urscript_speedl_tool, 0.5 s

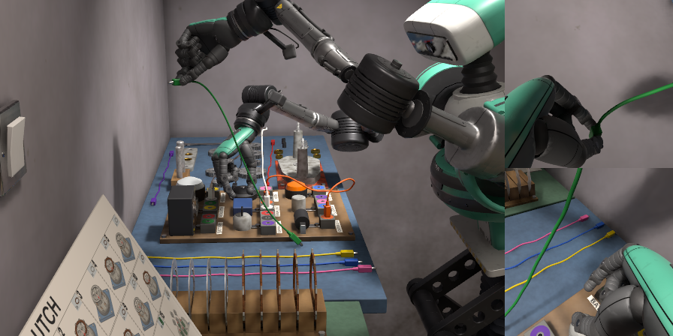R -32 494 1455, 20 93 -32, -85 0 -52, 16, tips 15 25 124, 15 69 125, 6 44 75, -10 40 66, -22 39 60. L -134 238 1360, -66 64 -40, 52 0 -86, 1, tips 15 -35 124, 16 -58 126, 6 -45 65, -10 -42 58, -22 -41 53. Base. Camera 591, 0 29 96, 100 2 0

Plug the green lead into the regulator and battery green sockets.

speedl(in_tool([-0.017, 0.002, 0.039, -0.01, 0.00, 0.03]), a=5) # right
rq_move(211) # right
set_thumb([0.000, 0.000, 0.000]) # right
set_index([0.000, 0.000, 0.000]) # right
set_middle([0.000, 0.000, 0.000]) # right
set_ring([0.000, 0.000, 0.000]) # right
set_little([0.000, 0.000, 0.000]) # right
speedl(in_tool([-0.023, 0.069, -0.100, -0.19, 0.01, -0.16]), a=5) # left
rq_move(255) # left
set_thumb([0.000, 0.000, 0.000]) # left
set_index([0.000, 0.000, 0.000]) # left
set_middle([0.000, 0.000, 0.000]) # left
set_ring([0.000, 0.000, 0.000]) # left
set_little([0.000, 0.000, 0.000]) # left
set_base([0.000, 0.000, 0.000])
